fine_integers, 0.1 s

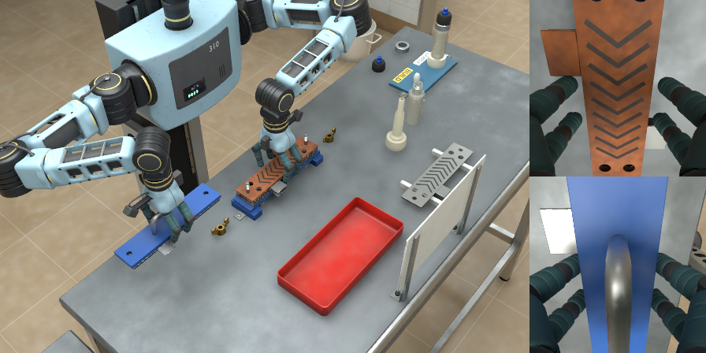R 339 -335 141, 0 0 -100, -100 0 0, 51, tips 18 -33 130, 19 34 131, -19 34 131, -19 -33 131. L 349 5 61, 0 0 -100, 100 0 0, 67, tips 18 42 131, 19 -42 131, -19 -42 131, -19 42 131. Base. Camera 1099 -805 1162, -49 50 -72, 74 67 -5
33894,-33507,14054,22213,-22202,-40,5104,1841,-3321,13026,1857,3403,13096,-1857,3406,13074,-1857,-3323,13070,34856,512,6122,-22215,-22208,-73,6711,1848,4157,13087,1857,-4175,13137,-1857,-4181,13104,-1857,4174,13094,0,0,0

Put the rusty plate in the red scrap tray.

33859,-33457,14472,22203,-22194,-12,3589,1841,-815,12328,1857,-749,11496,-1857,-695,11472,-1857,631,11566,34812,558,6136,-22220,-22214,-74,4844,1849,2957,13087,1857,-3075,13137,-1857,-2981,13104,-1857,2974,13094,0,-4,0
